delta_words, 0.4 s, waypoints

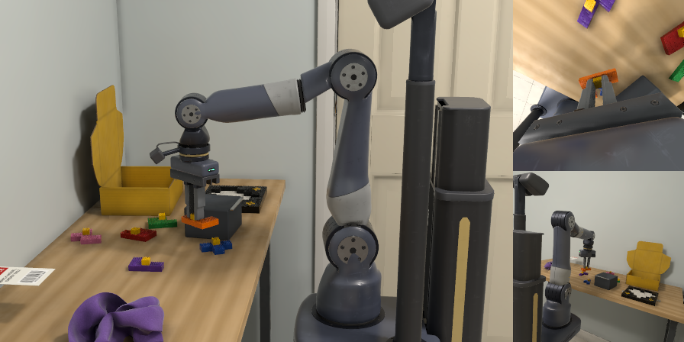R -138 482 1472, -1 100 -1, -70 0 71, 15. Base. Camera 585, 0 26 97, 100 1 0

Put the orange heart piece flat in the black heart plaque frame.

R right 7 up 52 away 91 cw 33 close 15 B500500500
